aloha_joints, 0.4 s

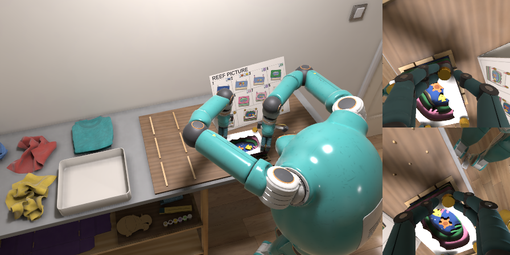R joints 80 51 -64 136 85 -95 -22, 287 -99 101, -2 1 -100, -54 84 2, 26, tips 0 -22 145, 12 21 146, -12 21 147. L joints 104 32 -85 87 -84 79 23, 467 -13 101, 0 0 -100, 61 -79 0, 27, tips 0 22 146, 12 -21 146, -12 -22 147. Torso joints 469. Base. Camera -181 785 1174, 52 -48 -71, -70 -71 -4
[1.809, 0.558, -1.491, 1.513, -1.464, 1.375, 0.405, 0.21, 0.000, 0.022, 0.146, 0.012, -0.021, 0.146, -0.012, -0.022, 0.147, 1.401, 0.886, -1.124, 2.377, 1.481, -1.652, -0.384, 0.21, 0.000, -0.022, 0.145, 0.012, 0.021, 0.146, -0.012, 0.021, 0.147, 0.469, 0.000, 0.000, 0.000]

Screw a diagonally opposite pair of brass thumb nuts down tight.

[1.825, 0.566, -1.517, 1.518, -1.448, 1.356, 1.352, 0.21, 0.000, 0.022, 0.146, 0.012, -0.021, 0.146, -0.012, -0.021, 0.147, 1.432, 0.885, -1.153, 2.368, 1.490, -1.632, -1.336, 0.21, 0.000, -0.022, 0.145, 0.012, 0.021, 0.146, -0.012, 0.021, 0.147, 0.469, 0.000, 0.000, 0.000]
